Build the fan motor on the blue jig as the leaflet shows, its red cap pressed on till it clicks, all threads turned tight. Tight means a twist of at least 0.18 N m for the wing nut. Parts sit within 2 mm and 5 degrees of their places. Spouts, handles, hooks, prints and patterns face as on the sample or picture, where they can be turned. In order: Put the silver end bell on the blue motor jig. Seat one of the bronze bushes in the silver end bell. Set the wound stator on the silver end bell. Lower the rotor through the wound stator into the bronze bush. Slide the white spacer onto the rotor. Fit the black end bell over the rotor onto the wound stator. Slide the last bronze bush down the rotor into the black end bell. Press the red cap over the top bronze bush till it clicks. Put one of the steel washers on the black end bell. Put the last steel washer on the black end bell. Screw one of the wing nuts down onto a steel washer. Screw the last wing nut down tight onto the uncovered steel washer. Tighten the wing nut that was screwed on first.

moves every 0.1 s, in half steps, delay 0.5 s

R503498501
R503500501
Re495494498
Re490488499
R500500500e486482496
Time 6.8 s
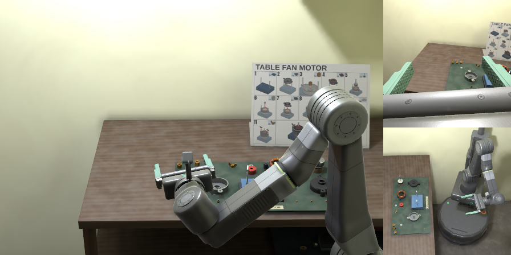C528 R493707587486509599598486515110e576655547

Re484478495
Re481472494
Re478470494
Re477468495
Re474468494
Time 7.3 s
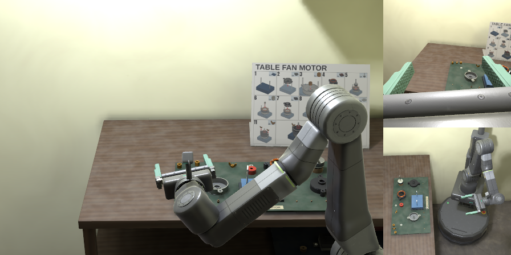C528 R493707587486508599598487515110e575654547

Re474468494
Re474470494
Re476472493
Re478474494
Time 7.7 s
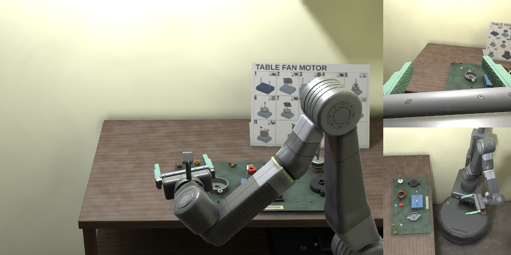C528 R493707587486508599598486515110e571648545

Re481478494
R503498501e485482497
Re489488497
hold
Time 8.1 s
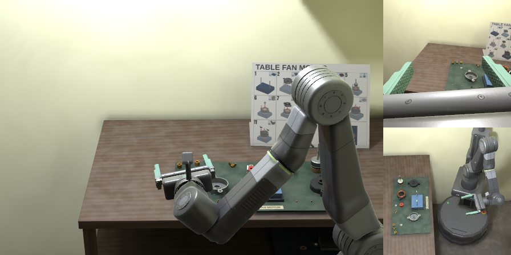C528 R493708587486508599598486515110e566642544

hold
hold
hold
hold
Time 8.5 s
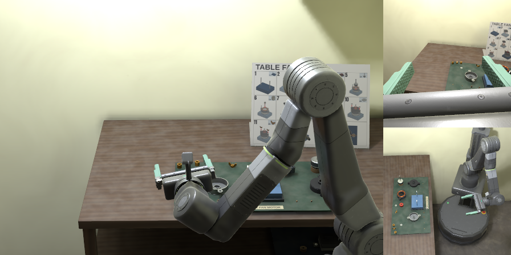C528 R493708587486508599598486515110e562637543

R507506517
R513518536496504497500
R521534559489514488500
R530544575480524479494
R533550580469532473500
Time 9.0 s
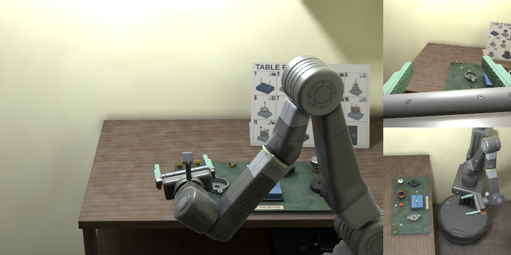C528 R493708587486508599598486515110e561636543

R534552575462534473490
R535554572456534474500
R535554572451534477496
R533554573447530483500
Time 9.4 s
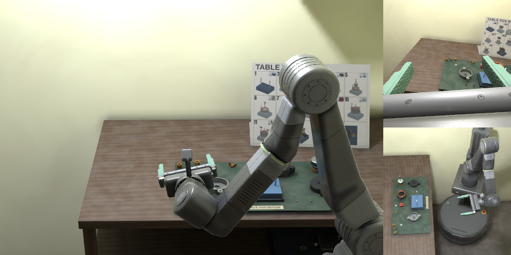C528 R496713596494515599598481509110e559637545

R531556574446528489495
R531558574445526496500
R530560575444522501496
R526558577446518509500
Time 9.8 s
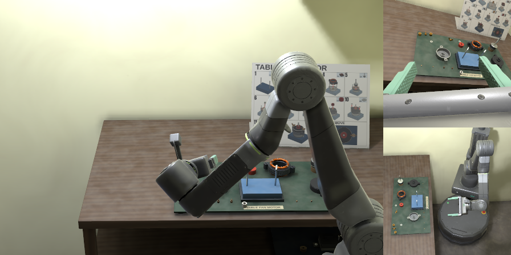C528 R502723610520537591593464494100e555638552

R525558575450518516500
R523558576454516525500
R519558576458514532500
R517558577466512537500
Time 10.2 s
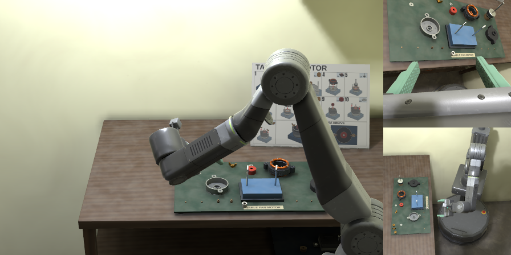C528 R509738629543569558587452492087e551641565

R517558577472510540500
R516556575480510538500
R514554572488508536500
R510550560494506526500
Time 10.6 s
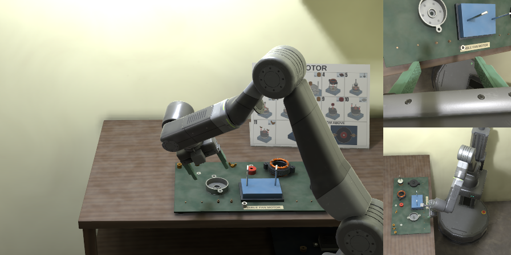C528 R514751646536590523593463497087e550645581

R510542547499504514500
R507532526499502507500
R507520512
R504508503
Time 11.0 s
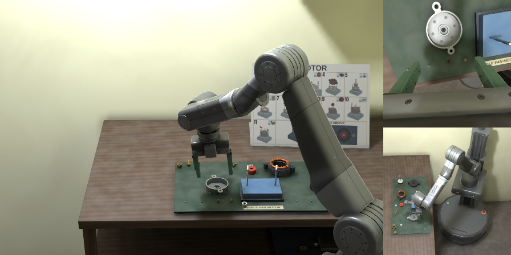C528 R517764663510599502599490494087e553650598

hold
hold
hold
hold
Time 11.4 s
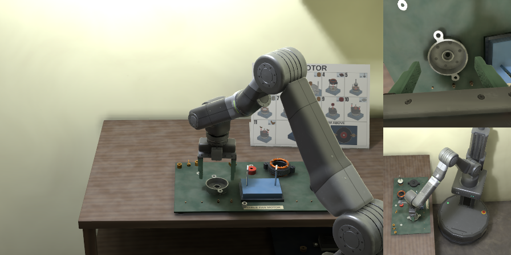C528 R519772672500600499600500492087e554655608

R501496497
R502496495
hold
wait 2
R501508497
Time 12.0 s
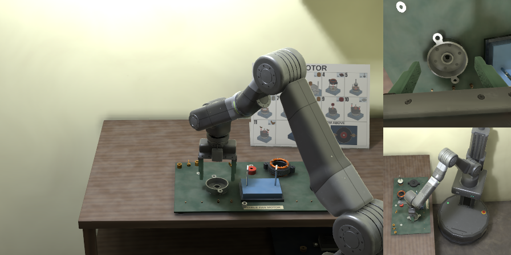C528 R519773672500600500600500492087e554656609

R501518497
R501528497
R501530497502500499500
R501524497
R501516497
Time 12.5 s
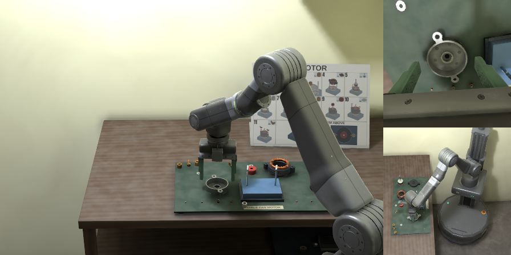C528 R519773672500600500600500492087e554656609

hold
hold
R502498499500500500460
R502498499500500500460
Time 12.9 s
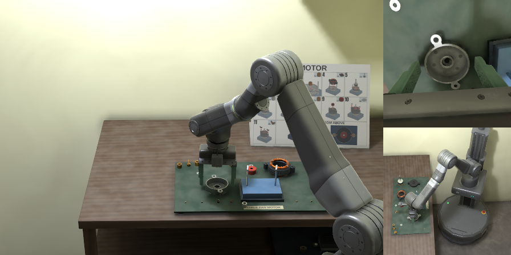C528 R519779672500600500600500492087e552658611

R501498497500500500460
R501496497501500502460
R501496497501500502490
R501498497500500500490
